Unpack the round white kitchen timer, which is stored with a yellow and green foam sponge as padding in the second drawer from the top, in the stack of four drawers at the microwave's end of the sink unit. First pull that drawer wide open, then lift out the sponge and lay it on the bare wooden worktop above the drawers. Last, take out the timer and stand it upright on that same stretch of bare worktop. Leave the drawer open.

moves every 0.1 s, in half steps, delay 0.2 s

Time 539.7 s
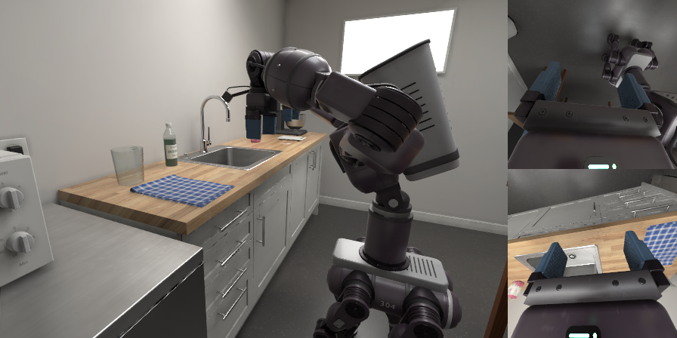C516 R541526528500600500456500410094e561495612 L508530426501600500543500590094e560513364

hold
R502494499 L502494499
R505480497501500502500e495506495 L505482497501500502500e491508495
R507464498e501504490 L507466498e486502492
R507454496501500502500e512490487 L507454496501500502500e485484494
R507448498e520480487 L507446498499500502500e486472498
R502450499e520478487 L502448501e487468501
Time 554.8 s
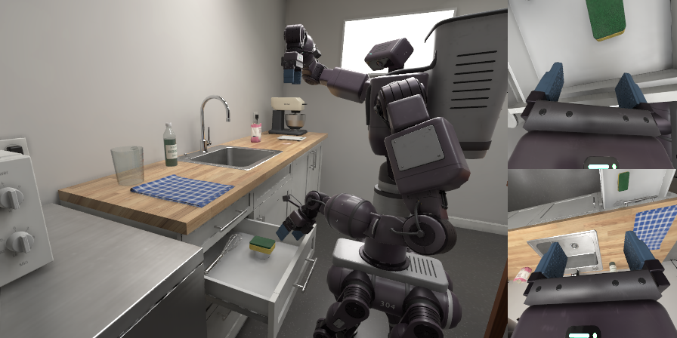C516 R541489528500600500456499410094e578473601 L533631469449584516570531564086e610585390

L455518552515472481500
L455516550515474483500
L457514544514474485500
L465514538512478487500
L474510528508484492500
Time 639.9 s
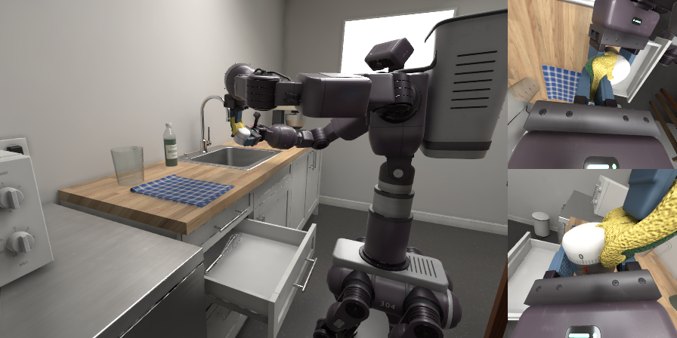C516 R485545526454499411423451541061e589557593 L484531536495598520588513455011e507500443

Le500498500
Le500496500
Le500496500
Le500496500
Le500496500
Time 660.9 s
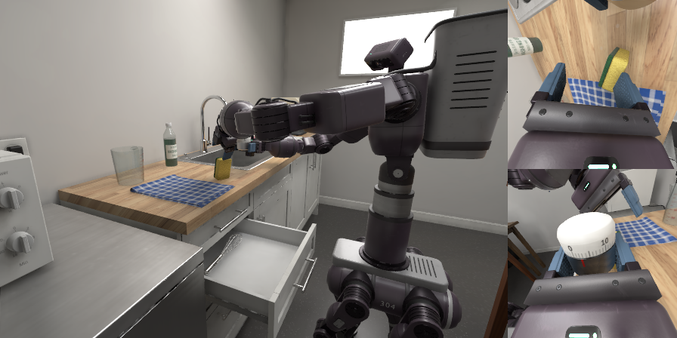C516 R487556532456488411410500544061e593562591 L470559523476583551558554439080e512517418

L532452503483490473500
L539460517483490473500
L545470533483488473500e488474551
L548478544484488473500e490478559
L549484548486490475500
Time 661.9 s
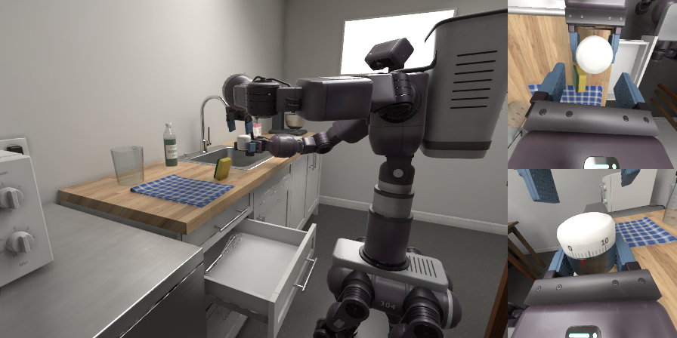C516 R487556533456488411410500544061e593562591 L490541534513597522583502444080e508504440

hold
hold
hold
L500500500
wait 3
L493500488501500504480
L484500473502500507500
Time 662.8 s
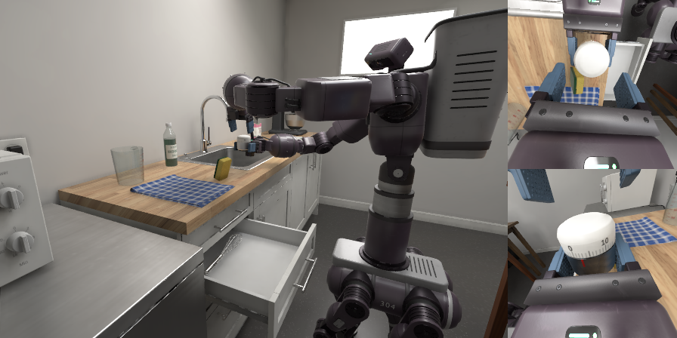C516 R487556532456489411410500544061e594562591 L491541535515597522583500444080e508505441

L470502450503498513500
L458508435504496518500
L454524434503496521500
L455542442502496523500
L460566462502496523500e509518459
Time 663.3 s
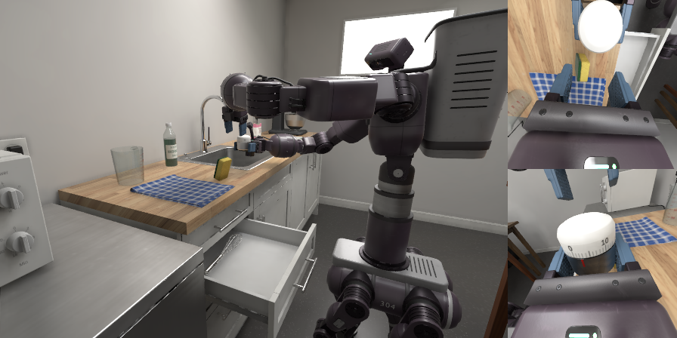C516 R487556533456488411410500544061e594562591 L484542523503597524584510446060e508504431

L468582481504496522500e507528475
L475582493504498518500
L479576501501498511500
L482562505500500506500
L488552507
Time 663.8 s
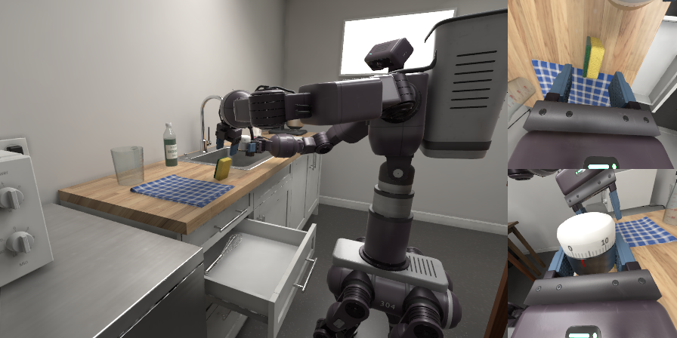C516 R487556532456489411410500544061e593562591 L474561517485595527582527449060e510511422

L492534506
L497520503
L498508501
hold
hold
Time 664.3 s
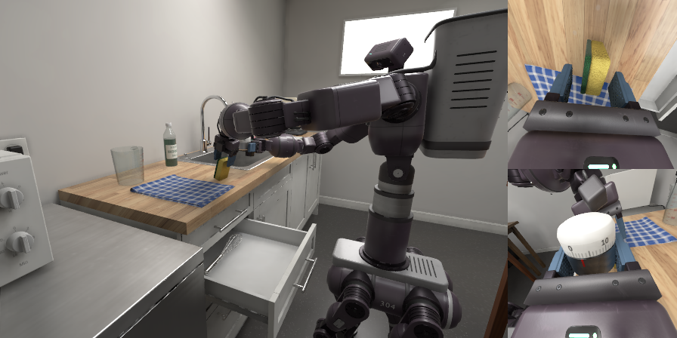C516 R487556533456489411410500544061e593562591 L472572518483595527581529449060e511517424

L500498500500500500461
hold
hold
hold
hold
hold
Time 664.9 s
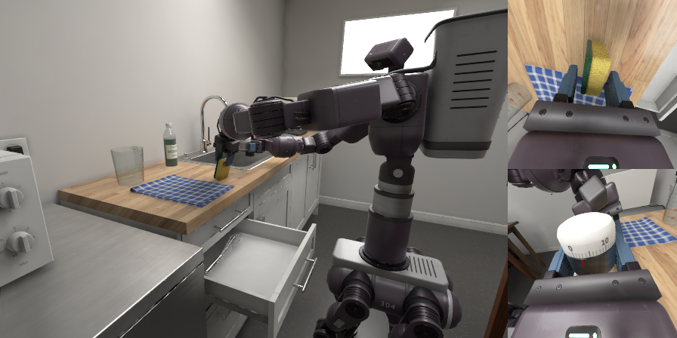C516 R487556532456488411410500544061e593562591 L472572518483595527581529449032e511517424

hold
hold
L498494501501502502500
L495486505502504507500
L486482513507508514500
L478486521509512519500
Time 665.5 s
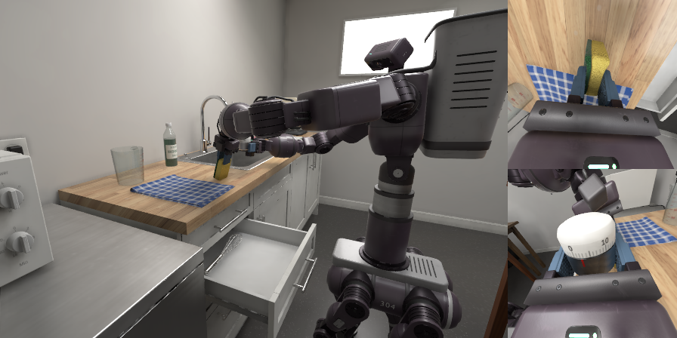C516 R487556532456488411410500544061e593562591 L471570519481594528580531448023e511517424

L469496529508514523500
L466506534510516525500
L467512539512516526500
L465514536512516526500
L471516531510514523500
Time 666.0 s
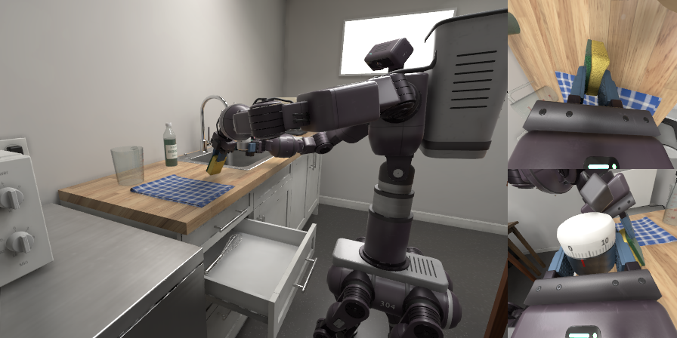C516 R487556533456488411410500544061e593562591 L464569526468586539566550443023e511518426

L477520523507512519500
L491526510505508514500
L503532497502504507500
L509536488
L510534486
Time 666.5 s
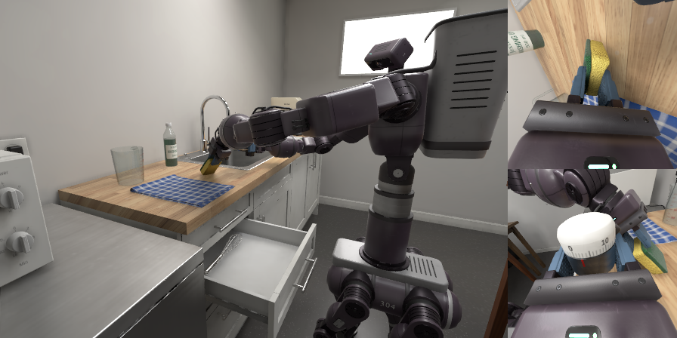C516 R487556533456488411410500544061e593562591 L459575532459577549550564441023e511524430

R500500500 L509530490
L504518493500500500540
L503510497
hold
hold
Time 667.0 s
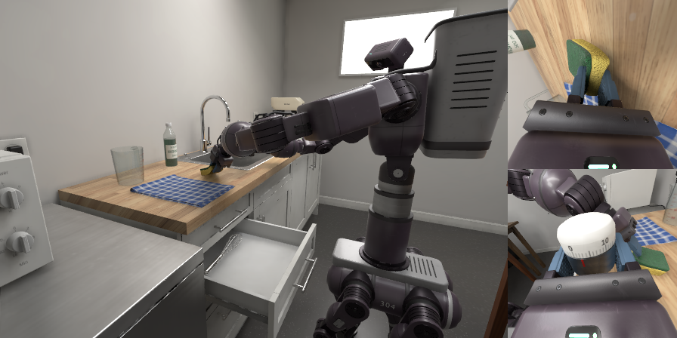C516 R487556532456488411410500544061e594562591 L461582529458576549549565442033e513528427

hold
hold
hold
hold
L503492495e498488493
L509482488500500500518
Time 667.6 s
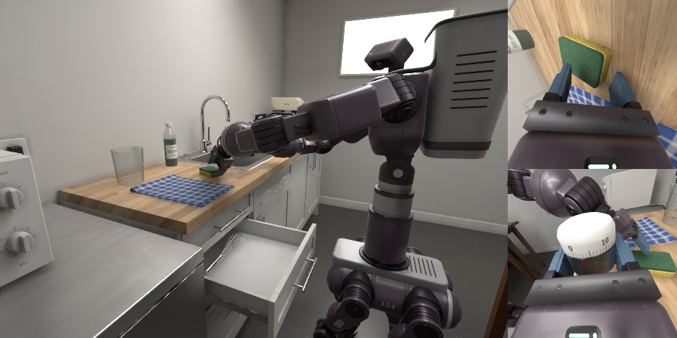C516 R487556532456488411410500544061e594562591 L461582529459577549549564441063e513528427

L517466482499498496500
L524452480496498491500
L527438483494496484500
L529430485492492475500
L530428487490490468500
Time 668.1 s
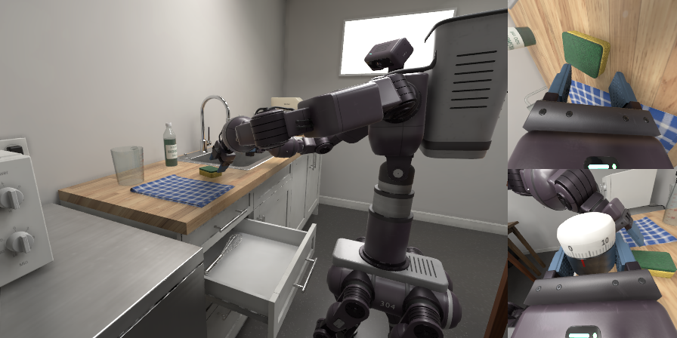C516 R487556532456488411410500544061e594562591 L465574525462579547553561441074e512521422

L530426489487492465500
L530426489487492465500
L531426492489490466500
L538432506489490466500
L546442523488492468500
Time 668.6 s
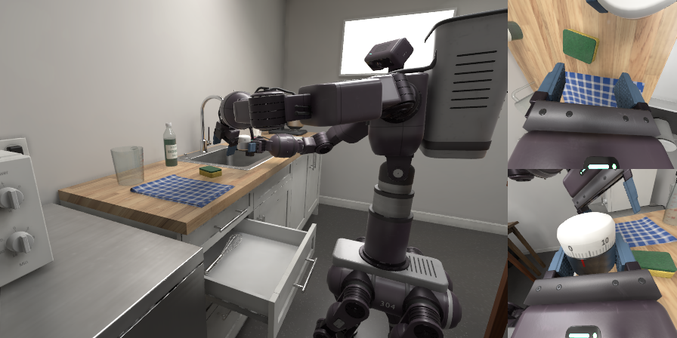C516 R487556532456488411410500544061e594562591 L472556522481591536570539440081e510511422

L556454546488492468500e489472557
L562468562489492470500
L556484561490494477500
L545498549493496481500
L527506530
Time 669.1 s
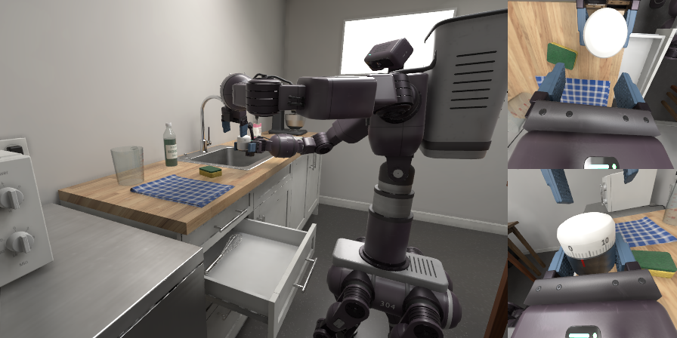C516 R487556532456488411410500544061e593562592 L486542530506597525582509444081e508503434

L510512515499498496500
L503508505
hold
hold
L502508501
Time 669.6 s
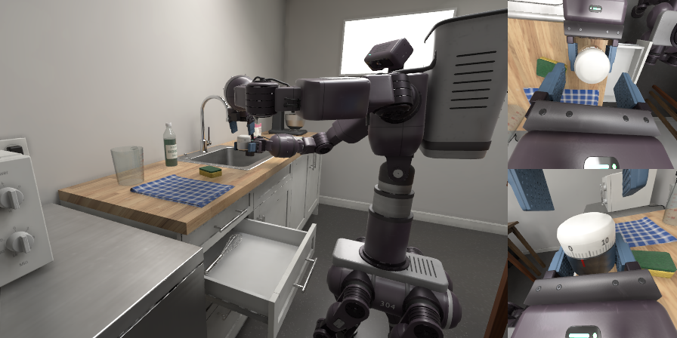C516 R487556533456488411410500544061e594562592 L492543537515597522584499446081e507504443

L503516503
L504528507
L504536509
L504532507
L503520503
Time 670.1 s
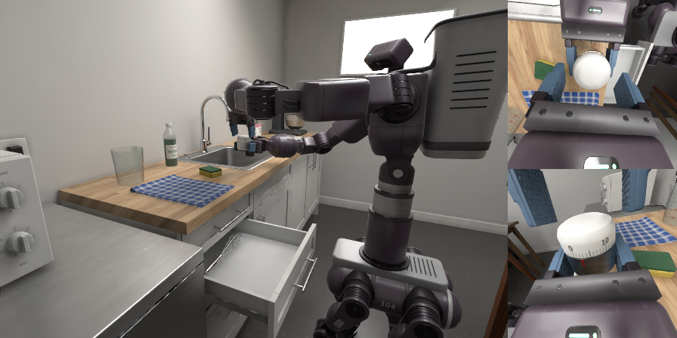C516 R487556532456489411410500544061e594562592 L493547538515597522584499445081e507506443

L502508501
hold
L500500500500500500493
hold
L500500500
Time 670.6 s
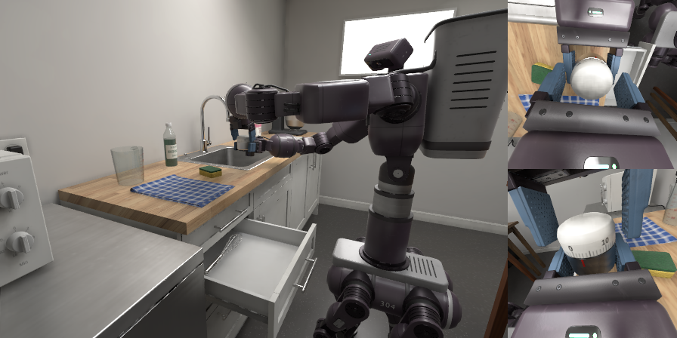C516 R487556532456488411410500544061e593562592 L494551539515596522584500445081e508509444

L500500500500500500493
hold
L500500500500500500493
hold
L502500501500500500493
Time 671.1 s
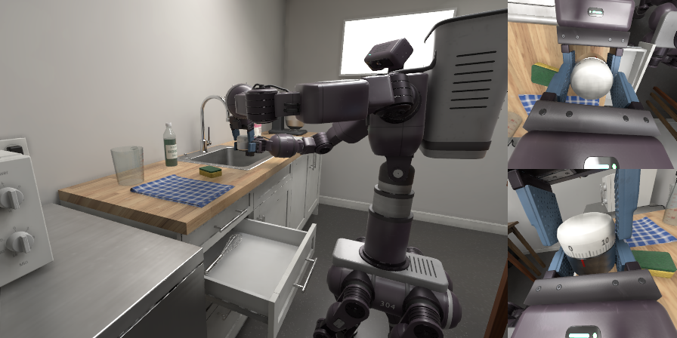C516 R488556532457488411410500544061e594562592 L493551539515596522584500446062e508509444

hold
R500500500501500498500
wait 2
L500498500499496502500
L500498500499490502500
L500500500500482500500
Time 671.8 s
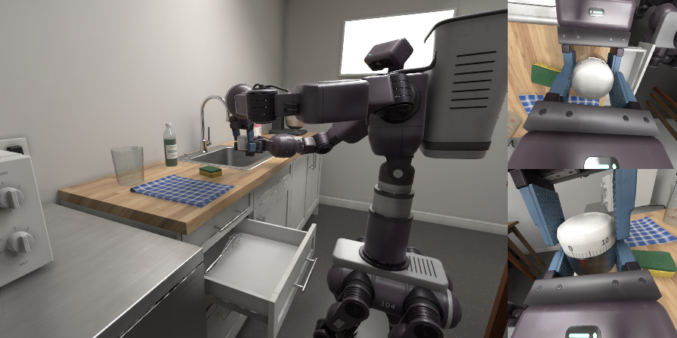C516 R488556532457489411410500543061e594562592 L494551539515596522584500446061e508509444

L500500500500476500500e500492494
L500500500500474500500
L500498500500476500500
L500500500500480500500
L500500500500486500500
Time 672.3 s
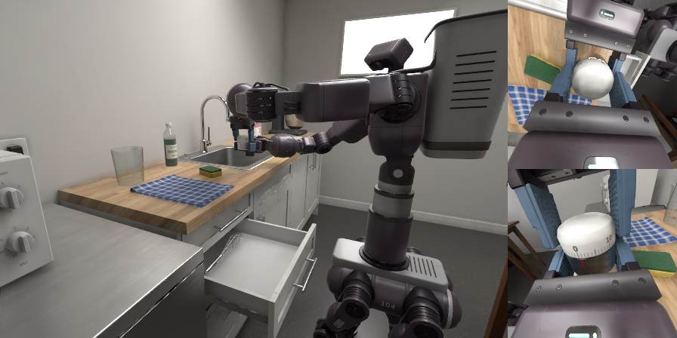C516 R488556532457489410410500543061e593562592 L493551539510596524593499464061e508508442

hold
hold
R498500499500502500525
hold
hold
hold
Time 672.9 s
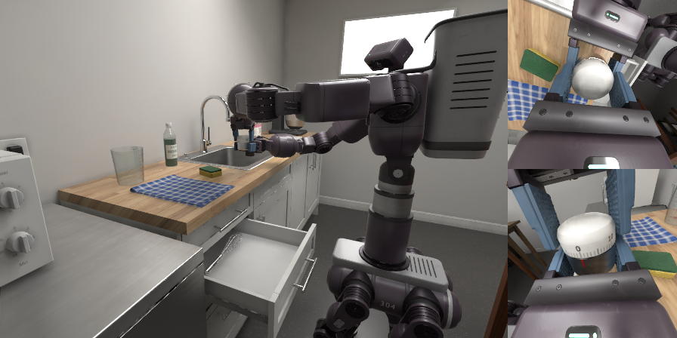C516 R488556532458489410409500542061e593562592 L493551539509596525595499469061e508508442

hold
L498498499
R501500502
R507500514
R513502528
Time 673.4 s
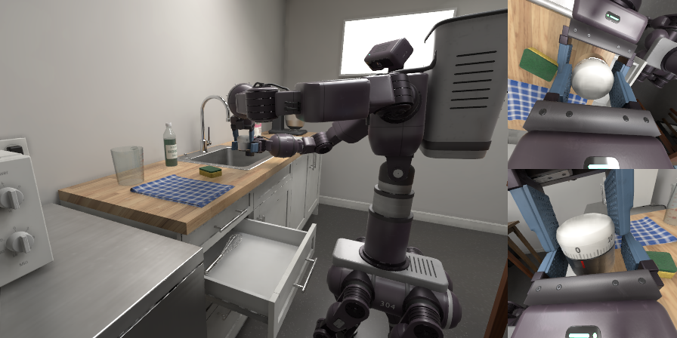C516 R488556532457489410410500543086e593562592 L493551539509596525595499470061e508508442

R528500551
R541498569 L500500500
R553490581 L495504495499500502500
R559482580500500500500 L490514485
R561476574 L479528471498500501500
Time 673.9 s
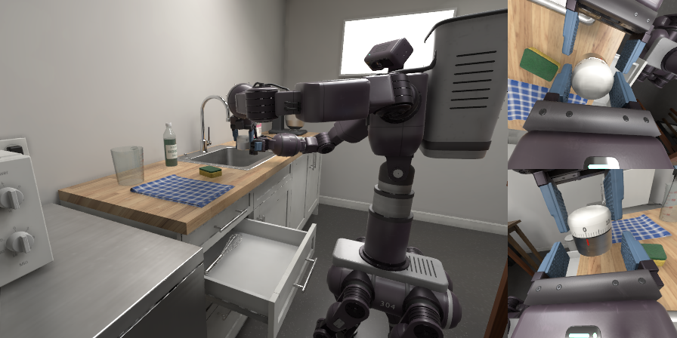C516 R493556543457489411410500544086e600563599 L493551539509596525595499470061e508508442

R559476566 L471544461496500501500
R543480549 L469560463
R527488530 L473570468498500501500
R511494513 L482574481
R503498505 L490570489e504528499
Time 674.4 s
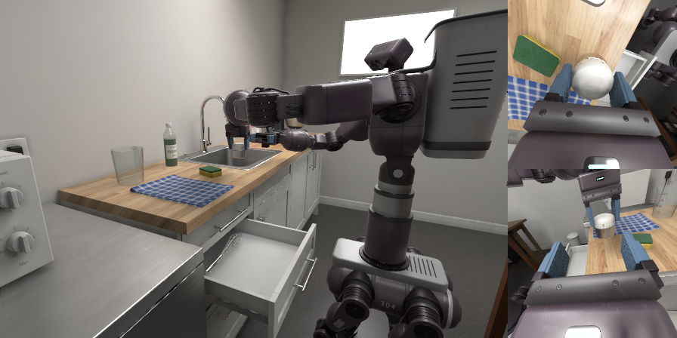C516 R509550562456489411410500544086e616563614 L487563531508597523595499470061e509514436

L497552497
L497530497
hold
L500502500
hold
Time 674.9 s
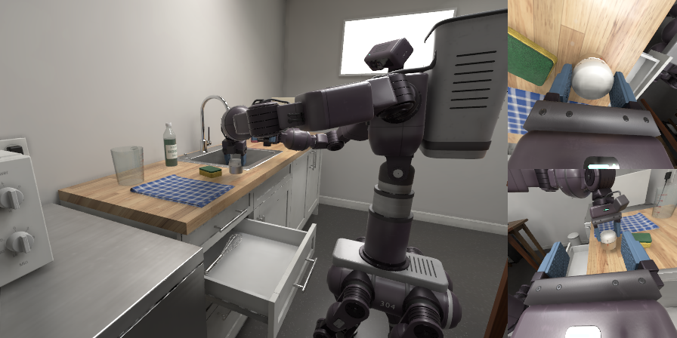C516 R510550563457489411410500544086e617562614 L485577529507597522595500470061e509520437

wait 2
L500502500
L500508500
L500510500
L500510500
L500510500
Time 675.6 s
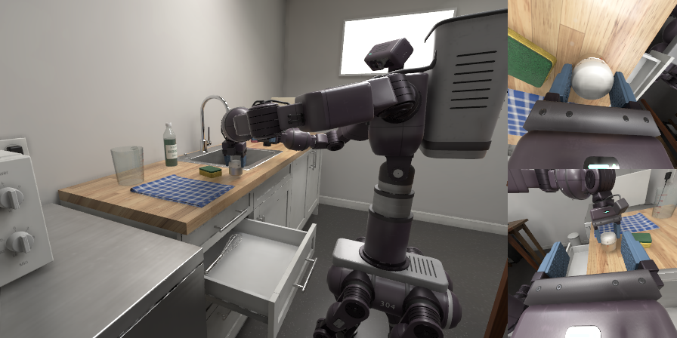C516 R509550563457489411410500544086e617562614 L485578529507597522595500470061e510521437

L500510500
L500508500
L501510498
L501510498
L500500500
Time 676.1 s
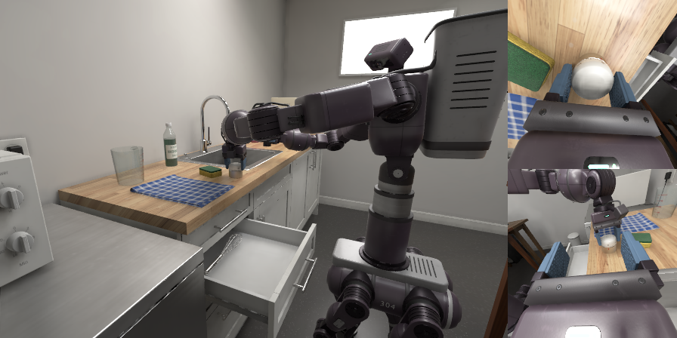C516 R509550563457489411410500544086e617562614 L484581529507597522595500470061e510522437

hold
hold
hold
hold
hold
L500500500500500500521
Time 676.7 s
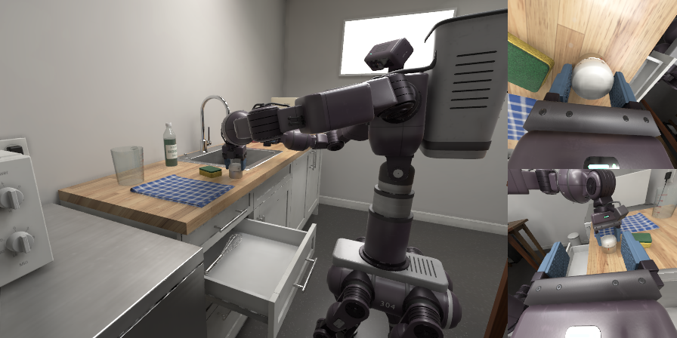C516 R509550563457489411410500544086e617562614 L484581529507597522595500470061e510522437

hold
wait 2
L501500498
L501494498
L499484496
L498466493
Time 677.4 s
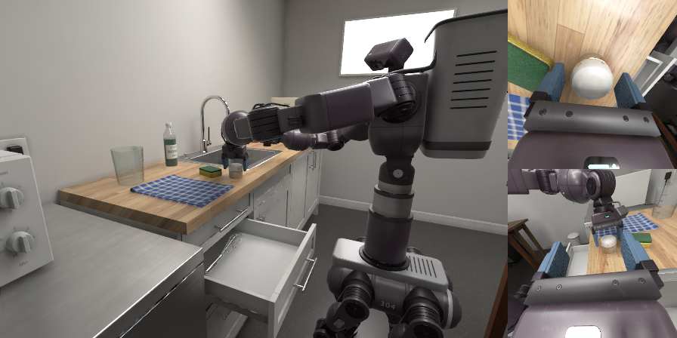C516 R509550563457489411410500544086e617562614 L485581529507597522595500470082e510522437

L497446487
L496430478
L495420472
L496418468
L499420467
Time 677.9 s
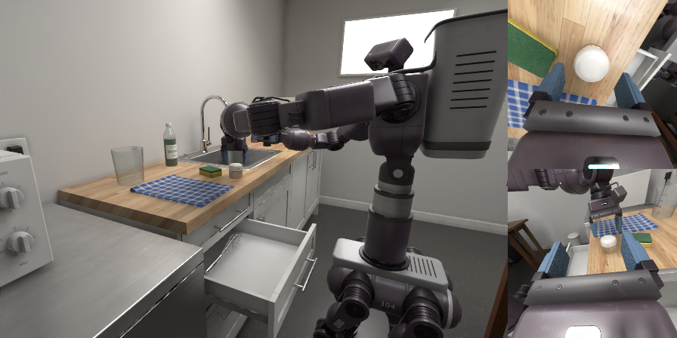C516 R509550563457489411410500544086e617562614 L484568525507597522595500470082e509514431

L500436471e501460471
L499458481
L498478491
hold
hold
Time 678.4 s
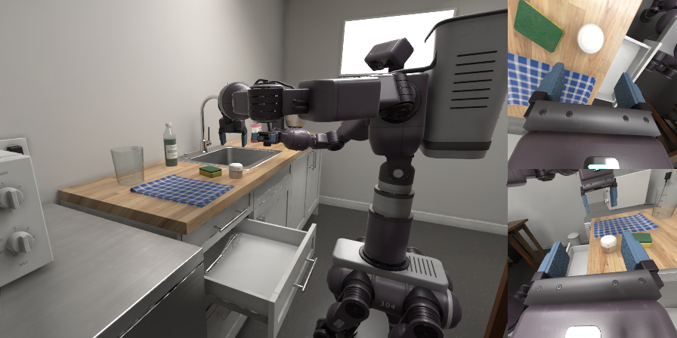C516 R510550563457489411410500544086e617562614 L483551518507597522595500470082e509506425

L501500498
hold
hold
hold
hold
